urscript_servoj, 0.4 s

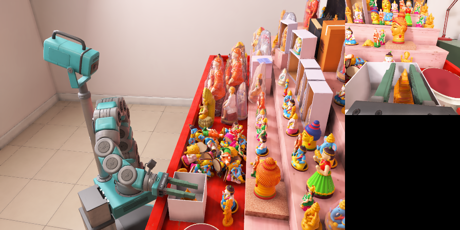R joints 119 1 1 31 94 24 56, 83 -554 107, 68 -73 -10, -73 -68 -4, 33. Torso joints 203. Camera -332 -1190 851, 43 76 -50, 85 -53 -7
servoj([2.0791, 0.0155, 0.0199, 0.5363, 1.6414, 0.4130, 0.9839])
rq_move(148)
set_torso([0.203])

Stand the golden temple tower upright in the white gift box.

servoj([2.1053, -0.0040, -0.0102, 0.5178, 1.6168, 0.4272, 1.1119])
